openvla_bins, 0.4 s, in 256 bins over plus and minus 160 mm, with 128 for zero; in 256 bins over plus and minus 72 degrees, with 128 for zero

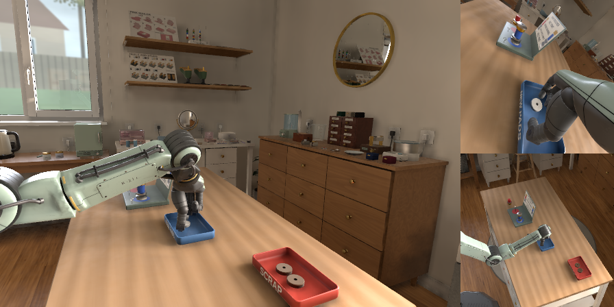R -129 195 762, -2 98 18, 1 -18 98, 34, tips 20 19 135, 20 93 137, 8 52 90, -13 48 80. Base. Camera 345, 2 -98 -18

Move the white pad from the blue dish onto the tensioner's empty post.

130 126 136 128 128 128 60 128 129 128 128 125 127 128 128 128 128 128 127 128 128 128
